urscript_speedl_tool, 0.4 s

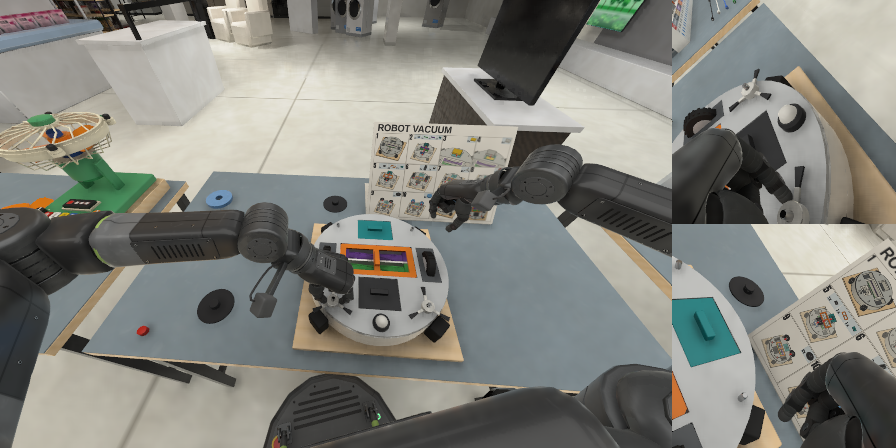R 262 402 373, 0 100 0, -49 0 87, 21, tips 15 22 124, 15 72 125, 6 44 74, -10 40 66, -22 39 60. L -3 457 196, -1 100 0, -100 -1 6, 13, tips 15 -27 124, 15 -66 126, 7 -44 64, -10 -43 56, -22 -42 51. Base. Head -11 46. Camera 1380, 0 75 67, 100 -1 0

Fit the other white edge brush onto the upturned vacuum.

speedl(in_tool([0.223, 0.128, 0.032, 0.01, 0.00, -0.86]), a=5) # right
rq_move(201) # right
set_thumb([0.000, 0.000, 0.000]) # right
set_index([0.000, 0.000, 0.000]) # right
set_middle([0.000, 0.000, 0.000]) # right
set_ring([0.000, 0.000, 0.000]) # right
set_little([0.000, 0.000, 0.000]) # right
speedl(in_tool([0.000, 0.001, -0.027, 0.00, 0.00, 0.00]), a=5) # left
rq_move(205) # left
set_thumb([-0.001, 0.012, 0.001]) # left
set_index([-0.001, -0.013, 0.001]) # left
set_middle([0.000, 0.000, 0.005]) # left
set_ring([0.000, 0.001, 0.007]) # left
set_little([-0.001, 0.002, 0.002]) # left
set_base([0.000, 0.000, 0.000])
set_head([0.00, 0.00])
